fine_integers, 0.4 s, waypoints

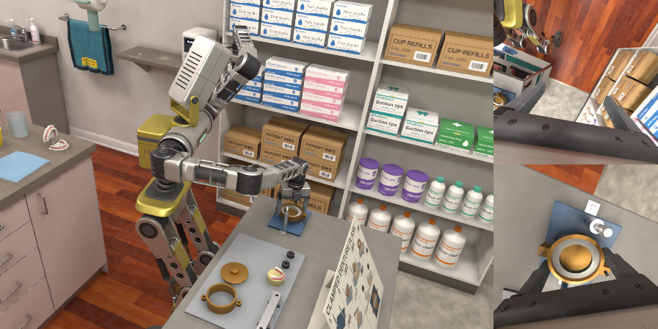R 491 4 52, 0 0 -100, 92 38 0, 96. L 131 465 402, 0 0 -100, 0 100 0, 110. Base. Camera 540 -1333 1052, -16 84 -52, 97 22 7
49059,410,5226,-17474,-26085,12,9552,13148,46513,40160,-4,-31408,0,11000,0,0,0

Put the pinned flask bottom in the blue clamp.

48987,480,5126,-17479,-26091,0,8400,13097,46515,40158,-3,-31412,1,11000,1,0,-3
